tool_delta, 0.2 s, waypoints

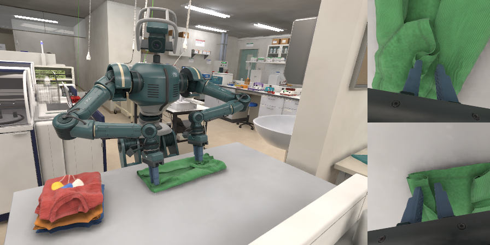R -88 464 738, 16 97 -19, -54 25 80, 20. L 106 453 949, 14 97 -20, -54 24 81, 23. Base. Camera 1292, 2 27 96, 100 -6 0

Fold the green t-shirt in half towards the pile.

R500514496488500500500 L501516496490501501500 B500500500
